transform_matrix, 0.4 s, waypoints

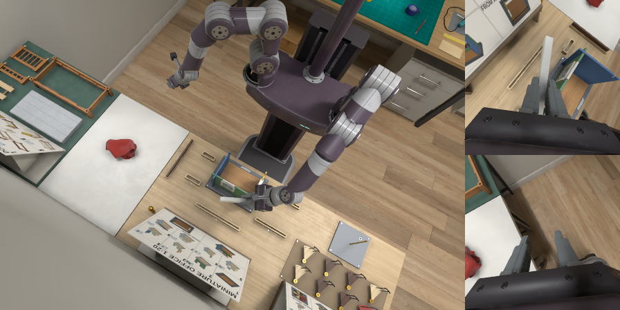R 170 -537 214, -17 -51 -85, -95 32 -1, 43. L 485 7 213, 22 -57 -80, -89 -44 7, 16. Base. Camera 785 0 1329, -37 -11 -92, -49 87 9
right matrix: -0.274 -0.947 -0.166 0.170 -0.801 0.320 -0.506 -0.537 0.533 -0.006 -0.846 0.214; gripper: 0.043
left matrix: 0.391 -0.894 0.217 0.485 -0.697 -0.442 -0.565 0.007 0.601 0.070 -0.796 0.213; gripper: 0.016
base: 0.000 0.000 0.000

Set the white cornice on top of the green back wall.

right matrix: -0.273 -0.947 -0.166 0.170 -0.801 0.320 -0.506 -0.537 0.533 -0.006 -0.846 0.214; gripper: 0.044
left matrix: 0.144 -0.987 0.076 0.455 -0.804 -0.162 -0.572 -0.031 0.577 0.021 -0.817 0.204; gripper: 0.000
